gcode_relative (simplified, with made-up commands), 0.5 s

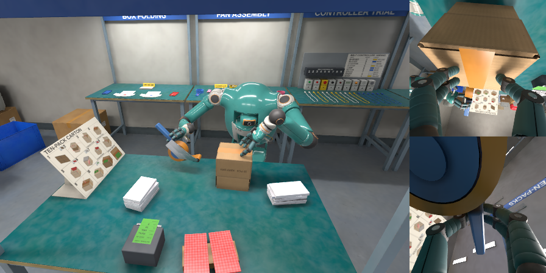R 602 -311 210, 98 2 19, -15 66 73, 16, tips 0 -18 145, 12 15 146, -12 15 146. L 556 87 206, 7 -59 -81, 97 22 -8, 66, tips 0 42 146, 12 -41 147, -12 -41 147. Base. Camera 1481 287 765, -81 -36 -46, -40 92 -1

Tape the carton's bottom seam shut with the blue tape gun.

T1 G91 G1 X28.1 Y55.3 Z-4.2 A19.4 B4.2 C1.6 S1.5
T2 G91 G1 X-0.5 Y0.2 Z0.7 A0.0 B0.0 C0.0 S64.8
